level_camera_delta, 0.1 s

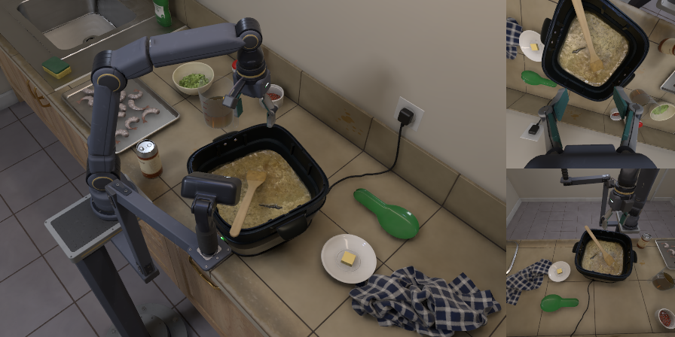R -1 785 800, 5 100 -2, -89 5 46, 75. Camera 1156, 0 77 63, 100 1 0

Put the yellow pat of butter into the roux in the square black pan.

R539523471496477497488
